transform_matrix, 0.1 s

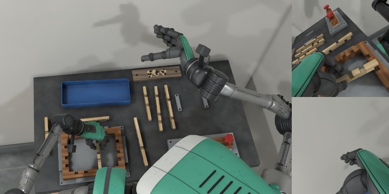R 438 125 608, 23 94 -25, 97 -25 -7, 96, tips 15 -12 123, 21 106 124, 4 106 125, -13 107 122, -28 104 102. L 340 289 51, -11 -5 -99, -26 96 -2, 8, tips 15 -36 125, 24 -58 126, 6 -60 125, -10 -43 56, -22 -42 51. Base. Camera -225 154 1459, 50 -2 -87, 7 -100 6
right matrix: 0.130 0.965 0.226 0.438 0.229 -0.251 0.940 0.125 0.965 -0.071 -0.254 0.608; gripper: 0.096; thumb: 0.015 -0.012 0.123; index: 0.021 0.106 0.124; middle: 0.004 0.106 0.125; ring: -0.013 0.107 0.122; little: -0.028 0.104 0.102
left matrix: -0.959 -0.262 -0.112 0.340 -0.257 0.965 -0.055 0.289 0.122 -0.024 -0.992 0.051; gripper: 0.008; thumb: 0.015 -0.036 0.125; index: 0.024 -0.058 0.126; middle: 0.006 -0.060 0.125; ring: -0.010 -0.043 0.056; little: -0.022 -0.042 0.051
base: 0.000 0.000 0.000

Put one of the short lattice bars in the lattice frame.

right matrix: 0.130 0.966 0.226 0.437 0.229 -0.251 0.941 0.125 0.965 -0.070 -0.254 0.608
left matrix: -0.958 -0.263 -0.114 0.342 -0.258 0.965 -0.056 0.290 0.125 -0.025 -0.992 0.048; gripper: 0.000; thumb: 0.017 -0.046 0.122; index: 0.022 -0.051 0.124; middle: 0.006 -0.057 0.124; little: -0.022 -0.042 0.050
